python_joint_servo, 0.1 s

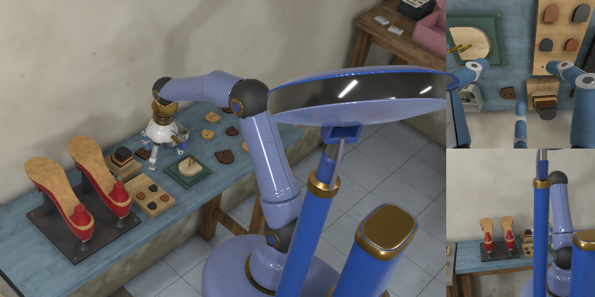R joints 4 27 0 98 0 52 -62, 539 -31 96, 4 0 -100, 53 85 2, 89, tips 0 -58 147, 43 24 147, -44 25 147. Torso joints 479. Base. Camera -392 917 1373, 44 -59 -68, -73 -67 12
arm.servo_j([0.066, 0.467, 0.002, 1.718, 0.001, 0.913, -1.082])
arm.gripper.move(0.089)
arm.move_thumb(0.000, -0.058, 0.147)
arm.move_index(0.043, 0.024, 0.147)
arm.move_middle(-0.044, 0.025, 0.147)
torso.move(0.479)
base.move(0.000, 0.000, 0.000)

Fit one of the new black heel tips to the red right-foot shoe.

arm.servo_j([0.030, 0.434, 0.011, 1.807, 0.000, 0.847, -1.036])
arm.gripper.move(0.069)
arm.move_thumb(0.000, -0.049, 0.147)
arm.move_index(0.032, 0.018, 0.139)
arm.move_middle(-0.034, 0.019, 0.140)
